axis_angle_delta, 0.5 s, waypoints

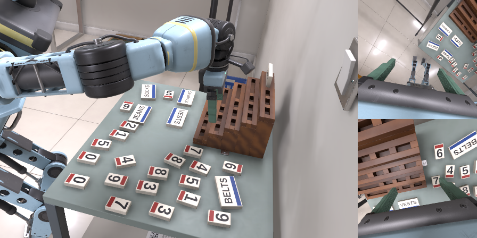R 649 -272 130, 14 -5 -99, -45 -89 -2, 109. L 474 154 384, 0 0 -100, 0 -100 0, 110. Base. Camera 356 -959 594, 22 79 -58, 97 -21 8

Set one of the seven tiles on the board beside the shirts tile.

right position: -5.3 -4.9 -4.8; rotation: 0.44 0.90 -0.01 25.3
left position: 0.0 0.0 0.0
base: 0.0 0.0 0.0
